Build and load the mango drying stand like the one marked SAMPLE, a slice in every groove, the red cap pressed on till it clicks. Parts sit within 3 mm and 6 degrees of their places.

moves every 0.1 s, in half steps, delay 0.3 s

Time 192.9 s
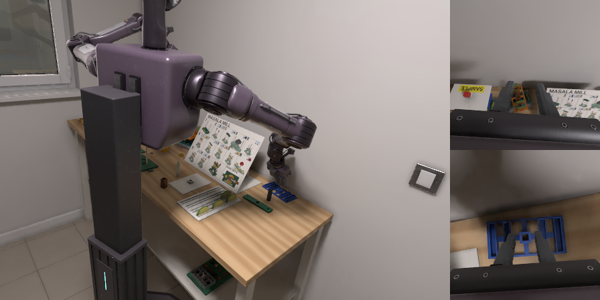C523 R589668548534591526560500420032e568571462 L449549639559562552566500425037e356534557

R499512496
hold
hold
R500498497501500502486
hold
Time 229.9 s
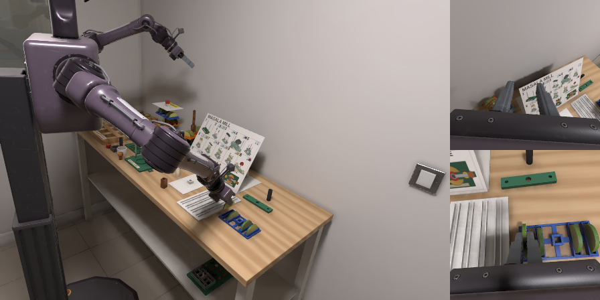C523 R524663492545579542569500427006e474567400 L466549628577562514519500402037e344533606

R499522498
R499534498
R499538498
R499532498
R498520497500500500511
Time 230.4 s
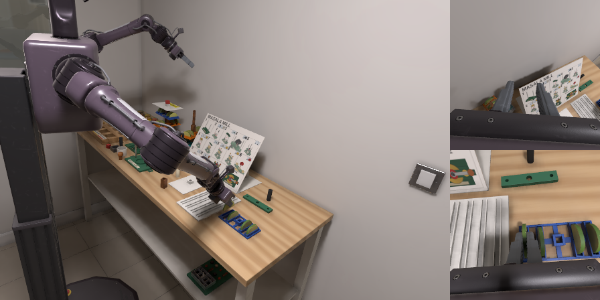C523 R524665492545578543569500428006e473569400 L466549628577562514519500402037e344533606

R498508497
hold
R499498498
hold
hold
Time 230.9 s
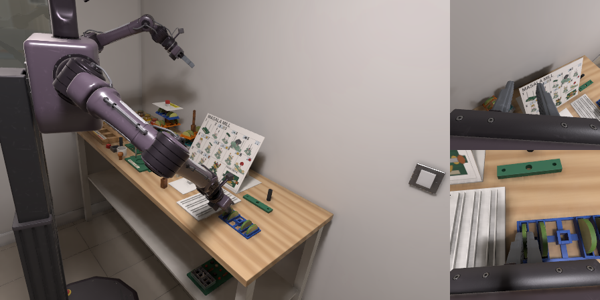C523 R524672492545578543569500428006e473572403 L466549628577562514519500402037e344533606

hold
hold
R499490498
R499478498
R502466496
R507462490
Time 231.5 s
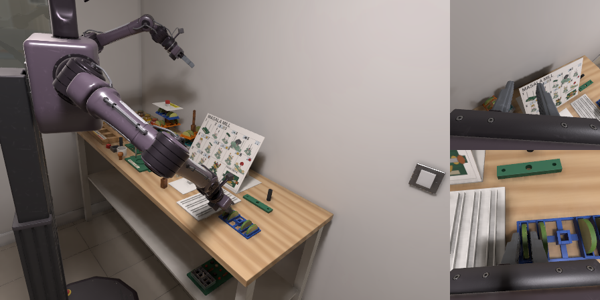C523 R524672492545578543569500428017e473572403 L466549628577562514519500402037e344533606

R520472476501502502500e503480490
R533488464e503484493
R542496455
R541502454498500501515
R532500465
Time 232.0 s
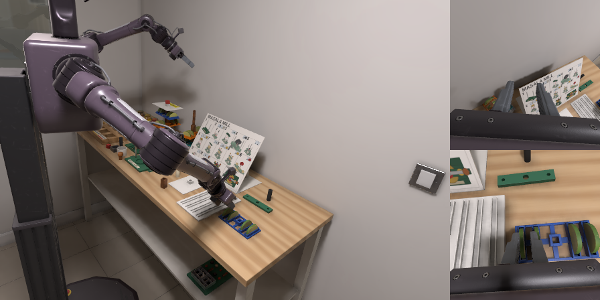C523 R527665490545578543569500427017e473568400 L466549628577562514519500402037e344533606

R518498477
R506498488
hold
hold
hold
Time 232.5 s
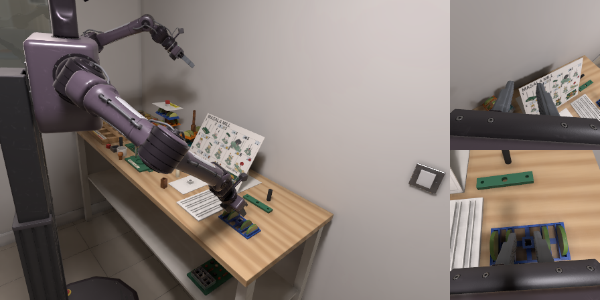C523 R536665481545579542569500427032e473566397 L466549628577562514519500402037e344533606

hold
R499498498
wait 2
R499508498
R499518498
R497534500
R499542498
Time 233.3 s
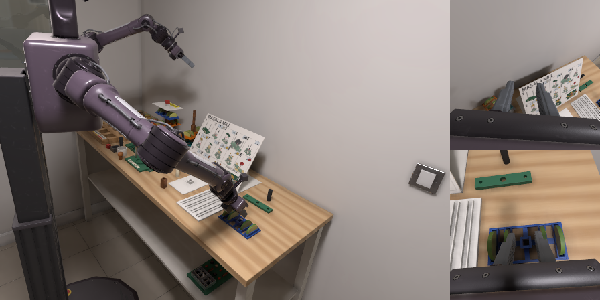C523 R536665480545579542568500427032e472566397 L466549628577562514519500402037e344533606

R497536500500498497500
R499524498
R496510498500500500500
hold
R499498498
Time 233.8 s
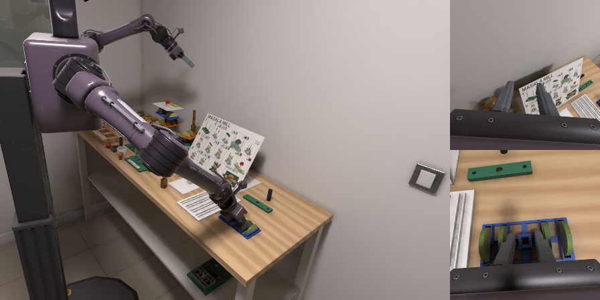C523 R536674480545579543569500428032e472571401 L466549628577562514519500402037e344533606

R499498498500500500486
hold
hold
hold
hold
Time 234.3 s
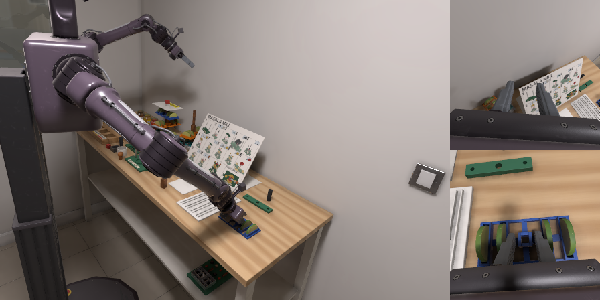C523 R536675480545579542569500428032e472571401 L466549628577562514519500402037e344533606

hold
R499498498500500500493
R499498498500500500504
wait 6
R499494498
R499488498
R499476498e506486498
R499468498
R499458498
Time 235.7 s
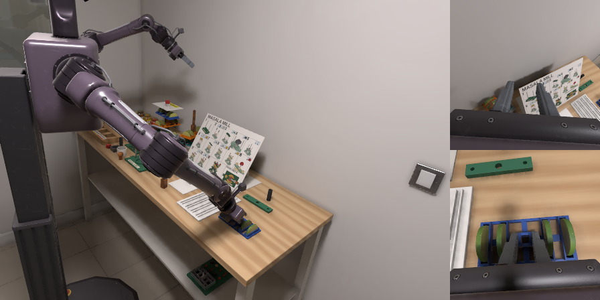C523 R536675480545579542569500428023e472571401 L466549628577562514519500402037e344533606

R497452500
R498450501
R496452505
R496450512
R496454515
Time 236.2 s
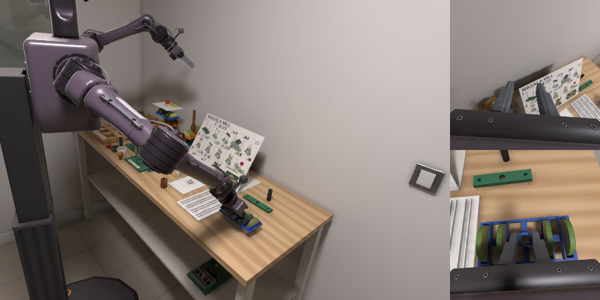C523 R536665480545579542569500428023e472565397 L466549628577562514519500402037e344533606

R495456523
R494460529
R493464532e514492520
R494466536e515492521
R492468537e513496522
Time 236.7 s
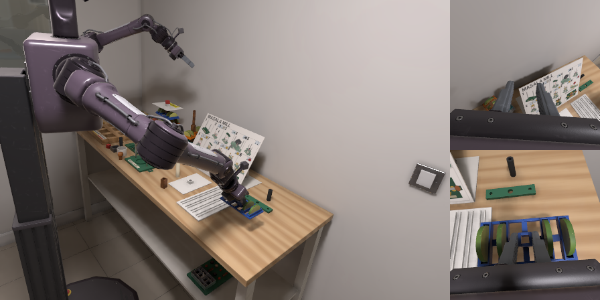C523 R535652485545579542569500427023e473562395 L466549628577562514519500402037e344533606

R491470536
R492468537
R494470536
R494470536
R494468536
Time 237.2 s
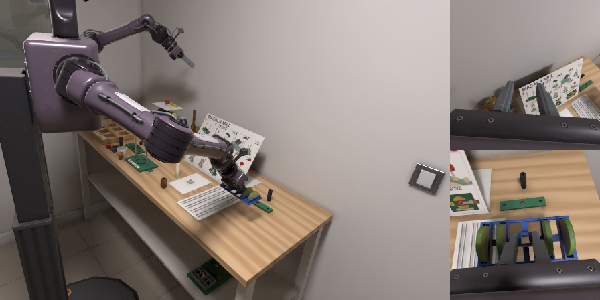C523 R534645494545579542569500428023e476560399 L466549628577562514519500402037e344533606

R492468537500498500500
R492470537
R492468537
R494468536
R493470535e514490537
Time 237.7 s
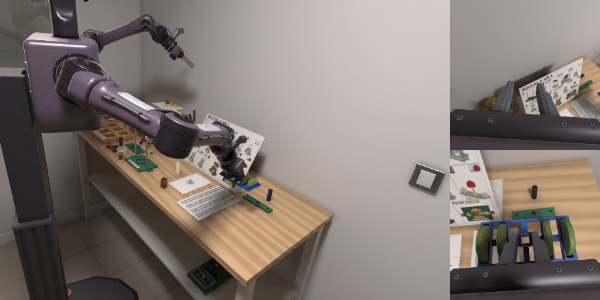C523 R533636506544579543569500428023e479560407 L466549628577562514519500402037e344533606

R492470537
R492470537
R493468535
R493468535
R494468536
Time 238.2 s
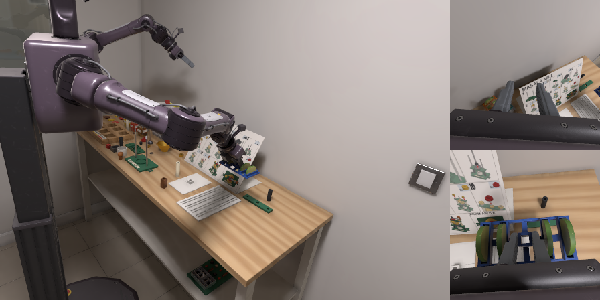C523 R532629516544579543569500428023e482558414 L466549628577562514519500402037e344533606

R494470536
R493470535
R491468536502498499500
R493468535
R493468535
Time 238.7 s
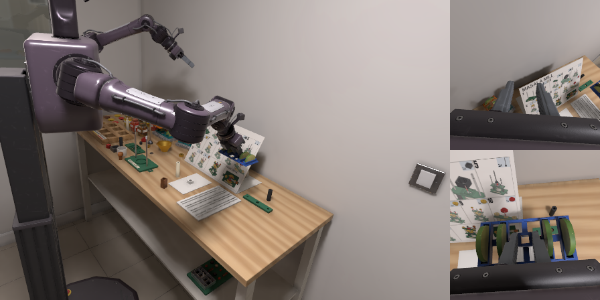C523 R530621527544579542569500428023e484557423 L466549628577562514519500402037e344533606

R494468536500500500500e504482547
R494468536
R493470535
R493470535
R492470533
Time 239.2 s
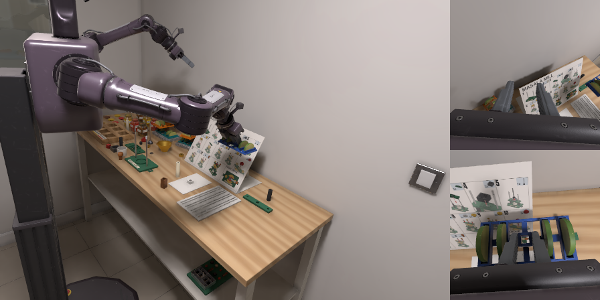C523 R529613538544579543570500429023e485554433 L466549628577562514519500402037e343533606

R494472529
R493478522
R496484515
R497488507
R498492501
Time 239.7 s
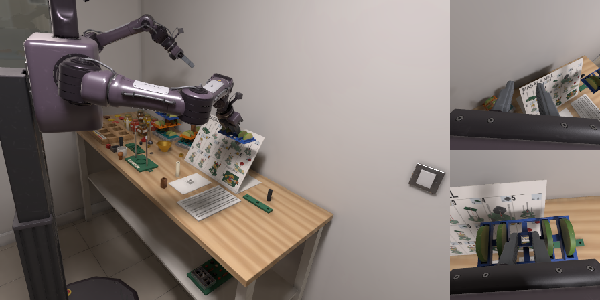C523 R527605549544579543570500429023e485550444 L466549628577562514519500402037e343533606

hold
hold
hold
hold
hold
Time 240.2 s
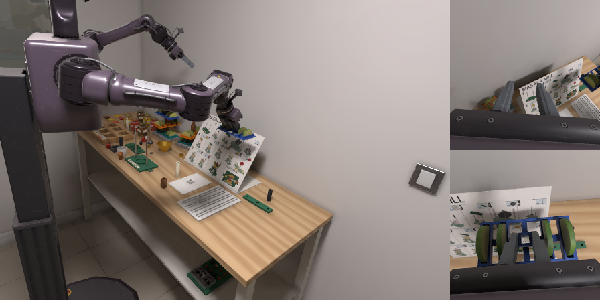C523 R527603551544579543570500429023e485549446 L466549628577562514519500402037e343533606

R498498494
hold
R498498494
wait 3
B500504502
B500512507
B500521511
B499529515
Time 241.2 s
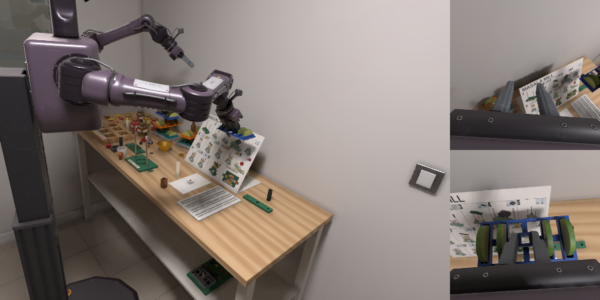C523 R527603551544579543570500429023e485550446 L466549628577562514519500402037e343533606

B499537519
L490500507 B499543523
B499548525
B499551527
B499553528
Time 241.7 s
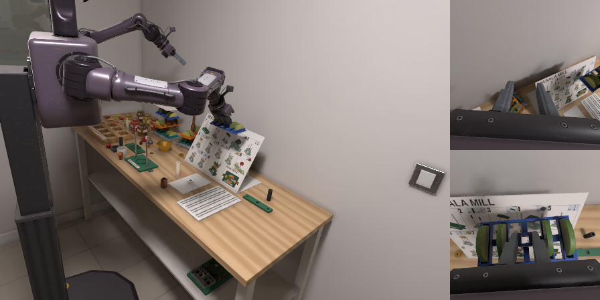C523 R515603572541579546574500433023e480550462 L450549646576562519524500403037e331533615

B498554529
B498554528
B498553528
B499549526
B499545524
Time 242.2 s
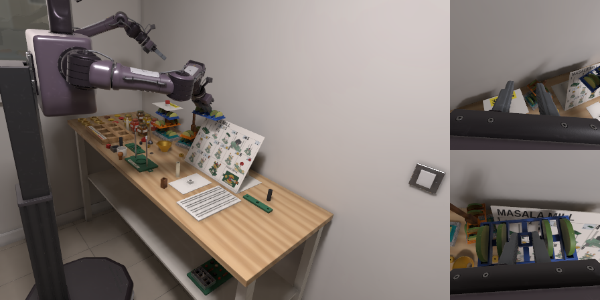C523 R489603612537579549581500441023e466549498 L416549679574562527534500406037e302533634

B499539521
B499532517
B499525513
B500517509
B500509505
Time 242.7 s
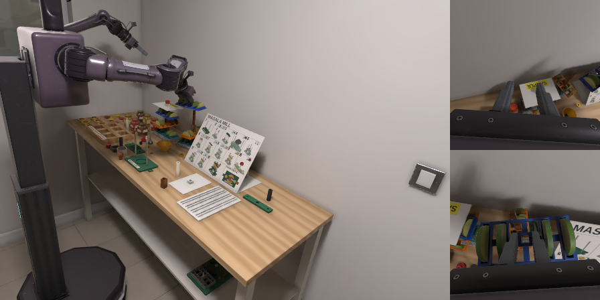C523 R463603644532579553586499449023e450550529 L384549704571562533543499410037e274533650

hold
hold
hold
hold
hold
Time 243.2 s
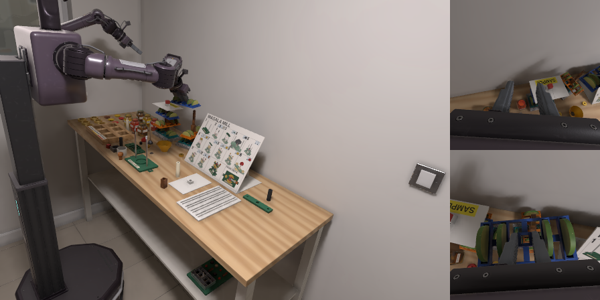C523 R456603651531579553587500451023e445550538 L376549709570562535545500411037e265533654

hold
hold
hold
hold
R503498498 L501496494
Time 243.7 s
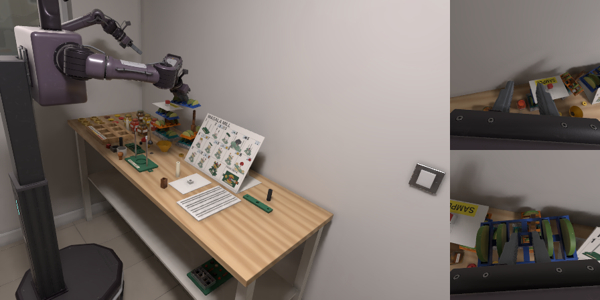C523 R456603651531579553587500451023e444550539 L375549709570562535545499411037e264533654

R506496501
R510496507
R514496512
R522496517
R529496521
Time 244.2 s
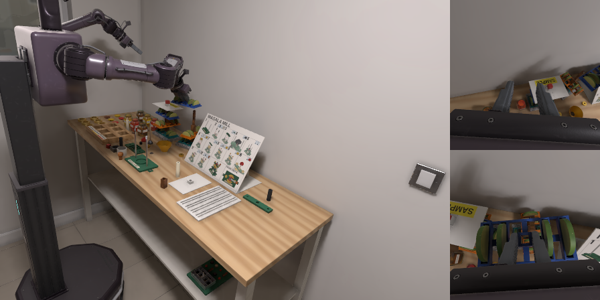C523 R457603652531579553587500451023e444549539 L376549709570562535545500411037e265533654

R531496522 L501498494
R529496521
R524494517
R519494513
R513496505
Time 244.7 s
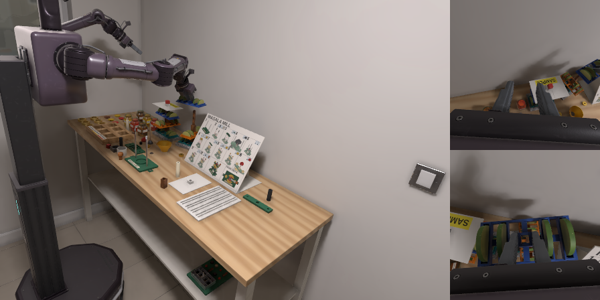C523 R464603658530579553587500451023e441548545 L376549709570562535545500411037e264533654

R507496503
hold
hold
hold
hold
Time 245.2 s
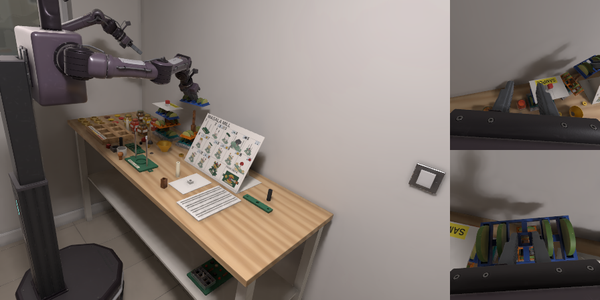C523 R469603662531579553587500451023e439547549 L376549709570562535545500411037e264533654

R499504496
R499510496
R499520496
R499528496
R498532497
R498534497
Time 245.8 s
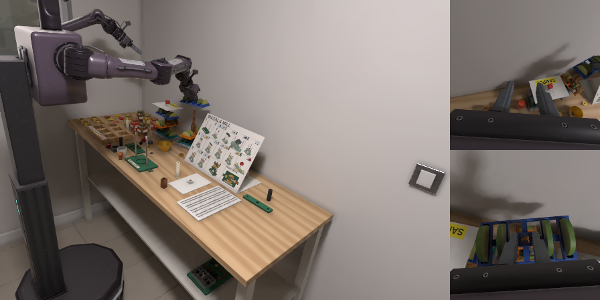C523 R469604662531579554587500451023e438548549 L376549709570562535545500411037e264533654

R499528496
R499524496
R499522496
R499524496
R498532494e490512510
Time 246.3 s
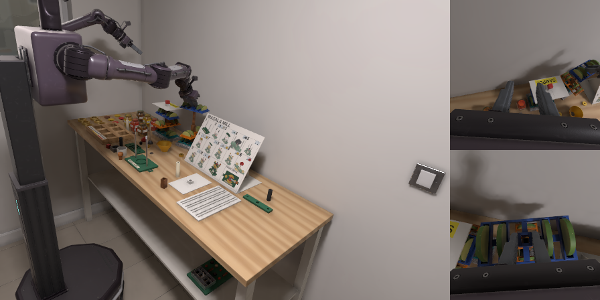C523 R469613662531579553587500451023e438552550 L376549709570562535545500411037e264533654

R498540494e488514511
R499544496e485518510
R499546496e483520514
R499546496
R499542496
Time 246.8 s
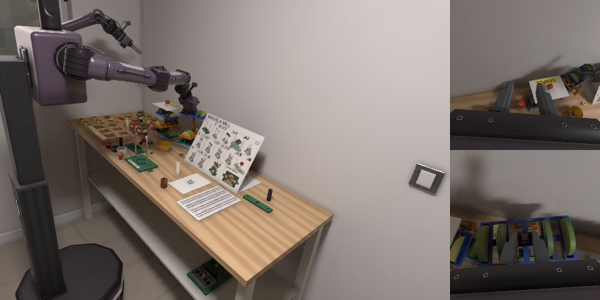C523 R469623662531579553587500451023e436556550 L376549709570562535545500411037e264533654

R498536494
R498526494
R498516494
R498510494501500502510
R499504496
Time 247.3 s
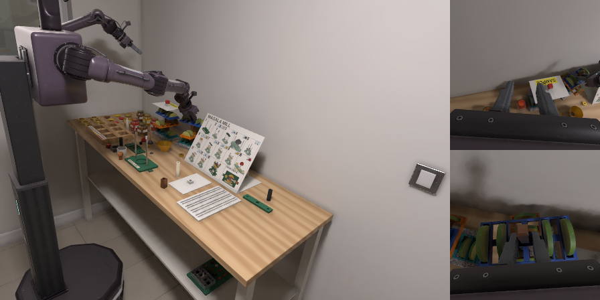C523 R469636663531579553587500451023e433562552 L376549709570562535545500411037e265533654

hold
hold
hold
hold
hold
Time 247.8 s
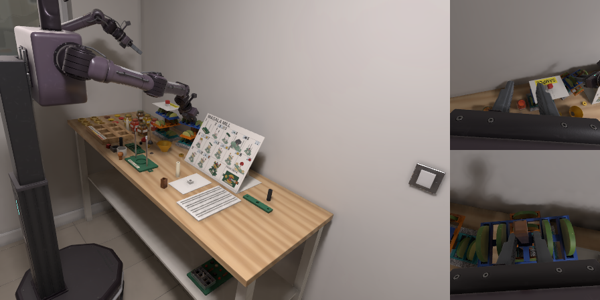C523 R469638662530579554587501451032e432563553 L376549709570562535545500411037e265533654

hold
hold
hold
R498496494
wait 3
R495490489
R491478480
